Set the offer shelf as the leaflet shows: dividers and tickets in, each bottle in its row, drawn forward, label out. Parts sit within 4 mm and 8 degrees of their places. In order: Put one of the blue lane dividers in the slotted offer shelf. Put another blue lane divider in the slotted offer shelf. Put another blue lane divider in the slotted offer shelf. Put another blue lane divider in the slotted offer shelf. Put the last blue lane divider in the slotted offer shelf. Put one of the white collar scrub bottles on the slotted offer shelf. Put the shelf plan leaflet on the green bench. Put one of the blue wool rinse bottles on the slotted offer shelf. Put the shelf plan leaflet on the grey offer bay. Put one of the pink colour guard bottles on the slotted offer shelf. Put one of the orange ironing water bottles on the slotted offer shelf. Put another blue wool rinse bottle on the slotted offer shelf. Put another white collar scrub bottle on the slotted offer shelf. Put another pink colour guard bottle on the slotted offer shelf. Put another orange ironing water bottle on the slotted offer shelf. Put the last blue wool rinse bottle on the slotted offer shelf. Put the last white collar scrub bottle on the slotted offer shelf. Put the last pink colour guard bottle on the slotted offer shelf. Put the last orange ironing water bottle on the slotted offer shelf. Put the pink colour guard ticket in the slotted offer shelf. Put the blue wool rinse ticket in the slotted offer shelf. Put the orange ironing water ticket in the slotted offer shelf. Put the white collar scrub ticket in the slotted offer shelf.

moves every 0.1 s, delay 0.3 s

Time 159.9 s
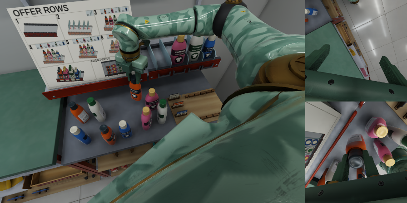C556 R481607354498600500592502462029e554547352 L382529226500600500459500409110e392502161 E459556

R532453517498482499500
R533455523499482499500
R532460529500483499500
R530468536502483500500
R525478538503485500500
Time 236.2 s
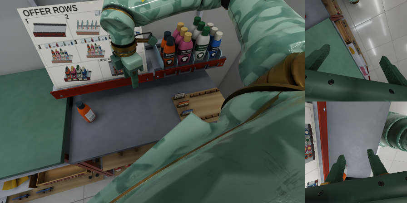C556 R480593337500600500558500419048e551528353 L381530226500600500460500409110e392502161 E459556

R458517498500516500500
R451520497500519500500
R447522497501521500500
R446523497501521501500
R445523497501521501500
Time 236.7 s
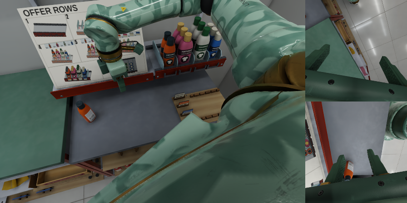C556 R467599337500600500543500410048e537532353 L381530227500600500459500409110e392502161 E459556

R446522497501521501500
R447523497500520501500
R452521497500518501500
R459518497501516501500
R472516499501511501500
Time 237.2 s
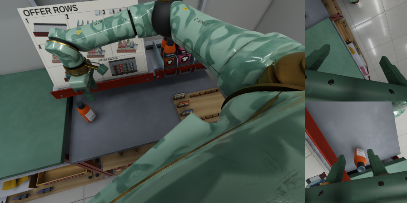C556 R435613335501600500501500400048e503545340 L381530227500600500459500409110e392502161 E459556

R485515500501505502500
R494509500501502502500
hold
hold
hold
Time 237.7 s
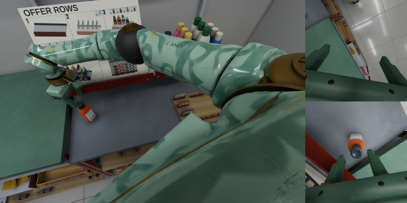C556 R419622334500600500481500402048e490551327 L381530227500600500459500409110e392502161 E459556

R499508501
R499517501501501500500
R500521500
R500519500
R500512500500500500500
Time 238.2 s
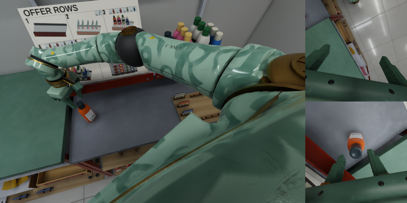C556 R419624334500600500480500402048e489552327 L381530227500600500459500409110e392502161 E459556

hold
hold
hold
R501499500500500500460
R501499500500500500460
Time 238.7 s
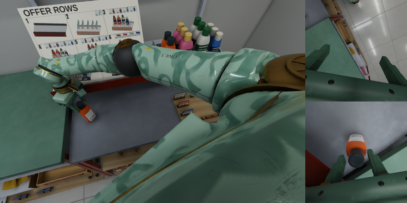C556 R418632335500600501479501402048e487557323 L381530227500600500459500409110e392502161 E459556

R500500500500500500469
hold
R500494500
R501483500
R507471503500495500500
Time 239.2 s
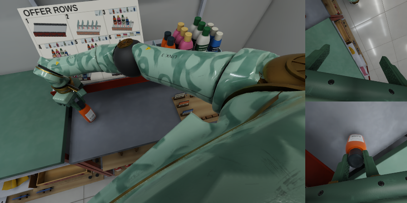C556 R418632335500600501479501402029e487557323 L381530227500600500459500409110e392502161 E459556

R519462507500489500500
R532458511499482500500
R541458514498476499500
R546458515498473499500
R547456515498472499500
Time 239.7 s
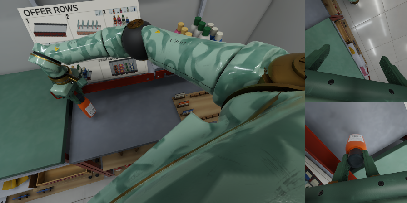C556 R426616337499600501495501400029e498547336 L381530227500600500459500409110e392502161 E459556

R547456515498473499500
R548457516499473499500
R548459518499472499500
R547460520498472499500
R546462523498472499500
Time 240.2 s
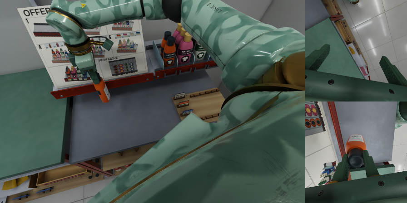C556 R448596345501600499540499408029e517533348 L381530227500600500460500409110e392502161 E459556

R546465527499472500500
R546467531500472500500
R547468535500471499500
R546470534500472499500
R546471533500473499500
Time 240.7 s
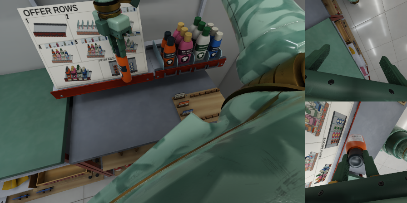C556 R474576358502600498581497441029e542520352 L381530227500600500459500409110e392502161 E459556

R543473535500473500500
R534476539501474501500
R523483546502475502500
R512490553503475503500
R508498552503475503500
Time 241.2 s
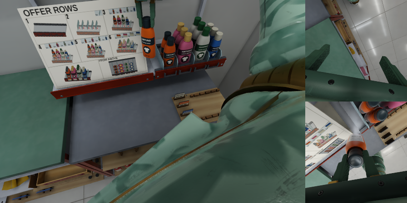C556 R499559379504600500600496493029e562511348 L381530227500600500459500409110e392502161 E459556

R512506544502477502500
R521515532501479501500
R528523521500481499500
R526526513500485499500
R516523506500491499500
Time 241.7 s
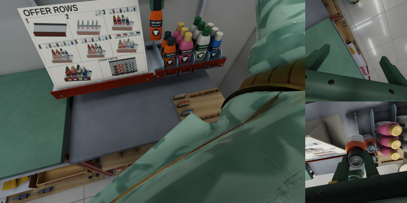C556 R507561402500600502593500536029e557512349 L381530226500600500459500409110e392502161 E459556

R506514501
R502505500
R501500500500500500500
hold
R500499499
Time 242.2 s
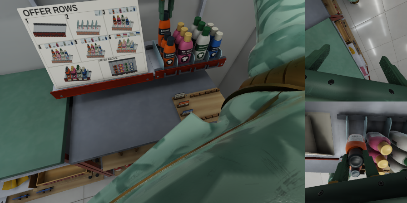C556 R514571406501600502587498550029e561517349 L381530226500600500459500409110e392502161 E459556

R500503498
R501510497499500501500
R502518496
R502525497e503508502
R501525498
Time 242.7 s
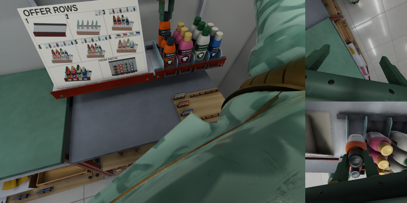C556 R514572406501600502587498550029e561517350 L381530227500600500459500409110e392502161 E459556

R500519499
R500513499
R500509499
R501505499
R501502499
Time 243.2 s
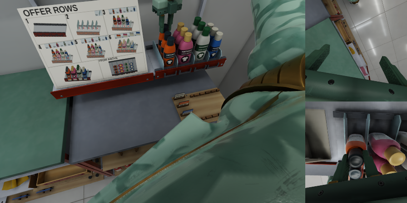C556 R515584405500600501587499550029e563522350 L381530227500600500459500409110e392502161 E459556

hold
hold
hold
R500500500500500500513
hold
hold
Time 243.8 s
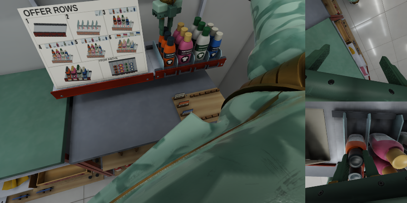C556 R515586405500600501587499550029e563523350 L381530227500600500459500409110e392502161 E459556

hold
R500494499
R500484499
R501476499
R501475497500500501500
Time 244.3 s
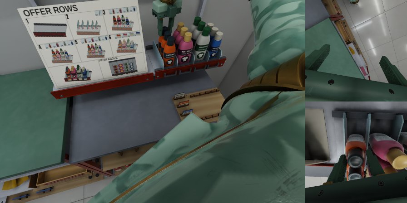C556 R515586405500600501587499550042e563523350 L381530227500600500459500409110e392502161 E459556

R502480490501499504500
R505488480501497507500
R509494468502496511500
R512497457503495515500
R512501453504494517528
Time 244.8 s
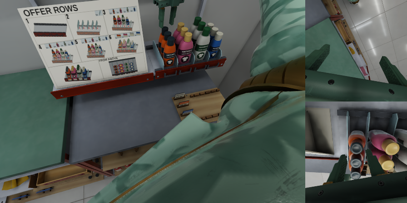C556 R516575400495600503586503552042e571520347 L381530227500600500459500409110e392502161 E459556

R511507454504494516500
R508517456503494516500
R504528457504494517500
R502535458505494518500e535537456
R502538458505494519500
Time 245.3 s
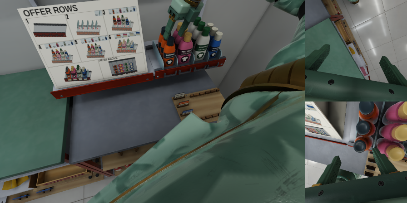C556 R521578377466594508576522561070e600534331 L381530227500600500459500409110e392502161 E459556

R501536461505495518500
R501534465505496516500
R500527474504497512500
R500522485502498507500
R501515493501499503500e502499494
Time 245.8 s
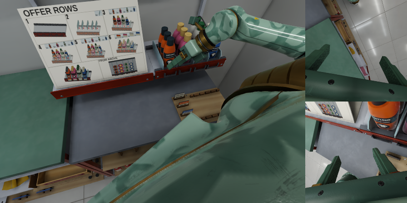C556 R522598356437577512559537572070e615552306 L381530227500600500460500409110e392502161 E459556

Re502495499
hold
hold
hold
R500500500
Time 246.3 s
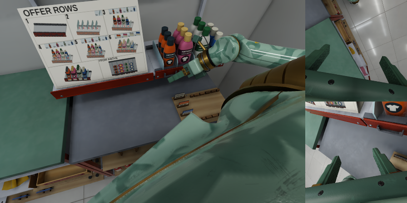C556 R522604352432572513555539574070e617553301 L381529226500600500459500409110e392502161 E459556

R500499500
R499497500499500501500e500498501
R498495501499501502500e500494503
R497494502499502502500e501491504
R496492501499502503500e501488504
R494490501498502504500e501487505
R493488501497502504500e500486507
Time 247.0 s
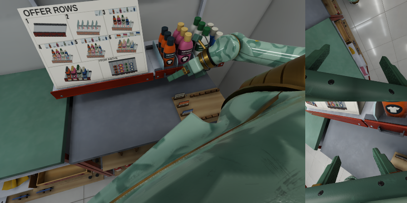C556 R521602352431571513556541572070e617551303 L381529226500600500459500409110e392502161 E459556

R490487502497503505500e498484510
R487486502496504506500e498485510
R485485501495504507500e497484512
R482484500494504508500e495484514
R479483499493504509500e493484516 Le500500500
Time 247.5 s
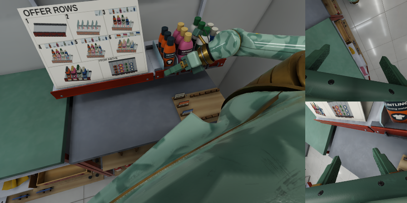C556 R517597353426566513555549568070e617544306 L381530227500600500460500409110e392502161 E459556

R476483499492505510500e491485517 Le500501500
R473485498490505511500e489488518
R471484497489506512500e487491519
R470485497487507512500e486495519
R469487496485508512500e485499520
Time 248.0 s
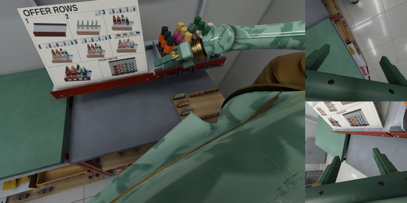C556 R504587352416553510550568553070e612534316 L381530226500600500459500409110e392502161 E459556

R469489496483510513500e484502520 Le501499499
R470492497481512513500e484507518
R473496498479513512500e485512517
R476497500478514512500
R479501502477516512500
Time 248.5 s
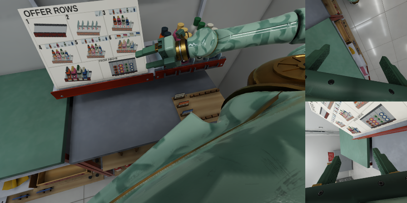C556 R489581351408537512539589525070e605534325 L381530227500600500459500409110e392502161 E459556

R482505504477517511500e485521511
R484508507480517510500e488535505
R486510512484518509500e489545500 Le499501500
R490513519486521508500e489552494
R499520521486522505500e491552487
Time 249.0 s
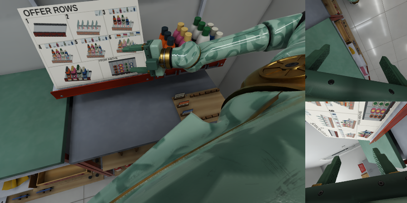C556 R476582352406524526518596477070e597542333 L381530226500600500459500409110e392502161 E459556

R507526518484522503500e495550479
R513533508479521504500e497552469
R516538495474519507500e499552459
R518540486471518509500e501548450
R523541482470519510500e502543442
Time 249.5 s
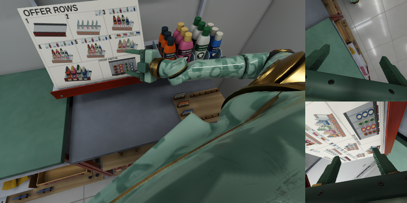C556 R476594361421527554489582443070e592573325 L381530227500600500459500409110e392502161 E459556

R529540482472521510500e504534438
R537540482473522509500e503525435
R542539483475522506500e504517434
R548540481476523504500e503509434
R551537479479523503500e502502437
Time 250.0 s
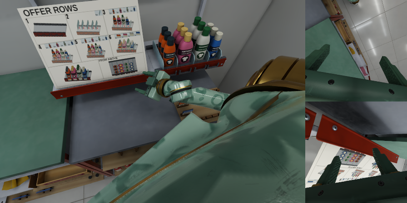C556 R489615354434544561455542421070e594591301 L381530227500600500459500409110e392502161 E459556

R552534478481523501500e501497440
R552530477483521500500e499492446
R551526475485520499500e498489450
R549522475487519498500e497487456
R544517477489517497500e496487463
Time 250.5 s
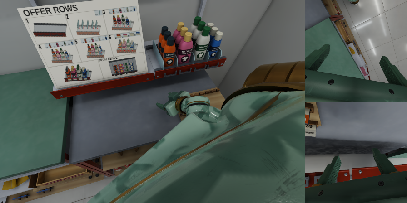C556 R520637341460569560420506440070e596593261 L381530227500600500460500409110e392502161 E459556

R539514478491514497500e495487468
R534511480493512497500e495488473
R527507483494510498500e496490479
R520504487496507498500e496493484
R514503491497505498500
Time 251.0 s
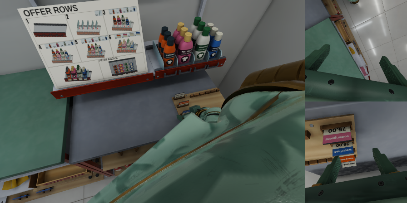C556 R542646329479581555407500464070e596586244 L381530227500600500460500409110e392502161 E459556

R508502495
hold
hold
hold
hold
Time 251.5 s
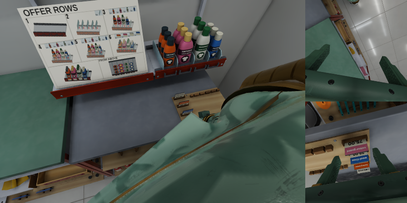C556 R550648324487585551403501474070e594582236 L381529226500600500459500409110e392502161 E459556

R499505502
R498510503500501500500
R498511503
R498511502
R499506501
R500502500
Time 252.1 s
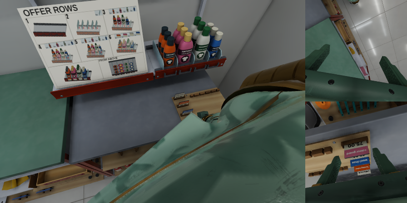C556 R550651325487585551403501475070e593584237 L381529226500600500459500409110e392502161 E459556

hold
hold
R500499500500500501460
R500499500500500501460
R501500500500500500460
R501500500500500500490
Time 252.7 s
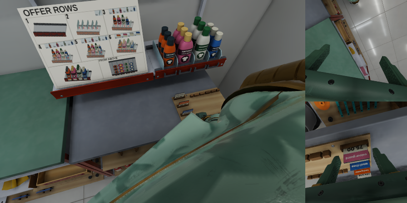C556 R549653325487585551403500475056e592585237 L381529226500600500459500409110e392502161 E459556

R500498500500500500490
R500491500500500500490
R500484501
R502480506
R504478513
R507477526
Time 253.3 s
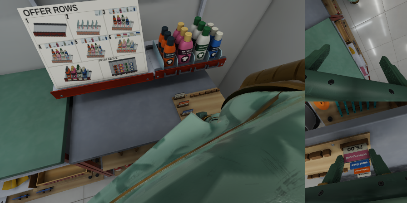C556 R550650325487585551403500475055e593584237 L381529226500600500459500409110e392502161 E459556

R508476537
R502473544
R495468547
R490463547
R488461545
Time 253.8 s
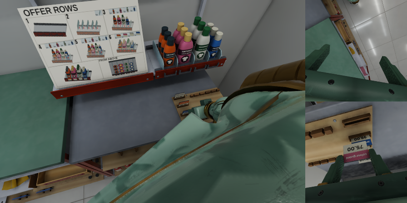C556 R552639336486585551403500475055e599585247 L381529226500600500459500409110e392502161 E459556

R487461544
R487461544
R488465539
R490471533
R492481526501499500500
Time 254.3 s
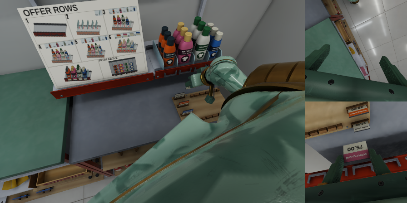C556 R547619361487585551403500475055e602589280 L381529226500600500459500409110e392502161 E459556

R495492518
R498498509
hold
hold
hold
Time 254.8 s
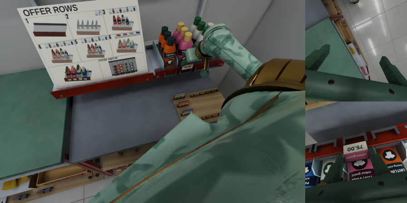C556 R543607378487585551403500475055e601582303 L381529226500600500459500409110e392502161 E459556

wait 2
R500500500
R499502501
R499503502499500500500
R499503502
R499503502
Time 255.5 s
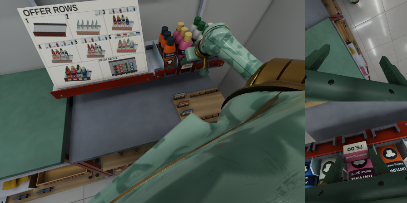C556 R542607378486584552403500474055e601582303 L381529226500600500459500409110e392502161 E459556

R499503501
R500504499
R500504499
R500504500
R500504500
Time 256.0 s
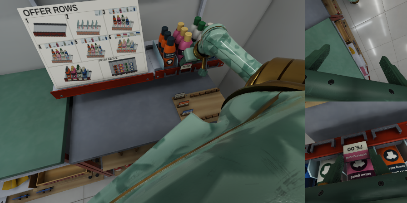C556 R542609379486585551403500474055e600583304 L381529226500600500459500409110e392502161 E459556

R500504500
R501505499
R501505499
R500504500
R500504500
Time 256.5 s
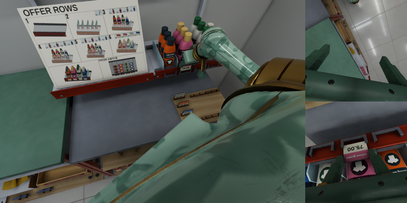C556 R542611379486585551403500474055e600584303 L381529226500600500459500409110e392502161 E459556

R500504500
R500503500
R500501500
hold
R500500499
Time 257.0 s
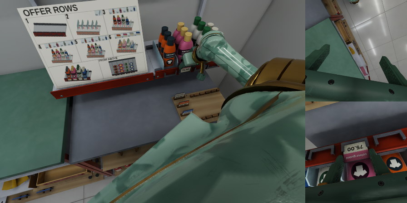C556 R542614379486585551403500474055e599585302 L381529226500600500459500409110e392502161 E459556

hold
R500500500500500500510
R500499500500500500505
R500499500
hold
hold
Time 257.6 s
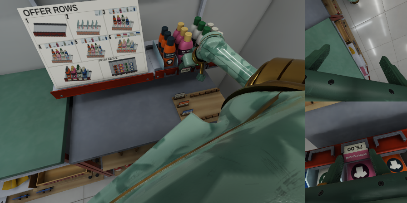C556 R542615379486585551403500474065e599585302 L381529226500600500459500409110e392502161 E459556

hold
hold
hold
R501496497
R503489492
R504490486
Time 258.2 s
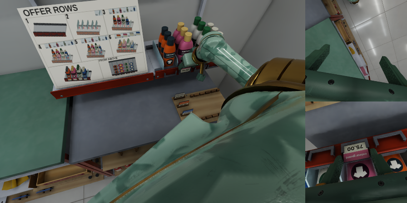C556 R542614379486585551403500474060e599585302 L381529226500600500459500409110e392502161 E459556

R504499482
R503511477
R503523471
R504531465500500500510
R504536461
